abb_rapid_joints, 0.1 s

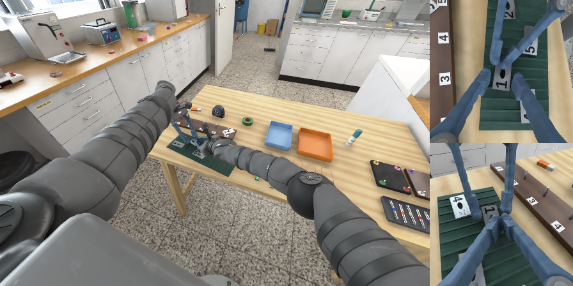R joints 69 -22 -114 38 50 -7 -150, 611 367 25, 44 75 -49, 90 -38 22, 0. L joints 80 14 117 27 -49 -119 77, 612 408 26, -12 -52 -85, -98 19 2, 38. Camera 93 33 629, 64 29 -71, 42 -91 0
T_ROB_R: MoveAbsJ [69.0,-21.9,-113.9,38.2,50.3,-7.0,-149.9], vmax, fine, tool0;
T_ROB_R: g_MoveTo 0.0;
T_ROB_L: MoveAbsJ [80.0,13.8,117.5,27.2,-49.5,-118.8,77.1], vmax, fine, tool0;
T_ROB_L: g_MoveTo 38.2;

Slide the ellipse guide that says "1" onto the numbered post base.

T_ROB_R: MoveAbsJ [68.7,-22.5,-114.9,37.1,50.9,-6.3,-150.0], vmax, fine, tool0;
T_ROB_R: g_MoveTo 0.4;
T_ROB_L: MoveAbsJ [79.9,14.2,117.7,26.5,-49.3,-118.8,77.4], vmax, fine, tool0;
T_ROB_L: g_MoveTo 22.3;
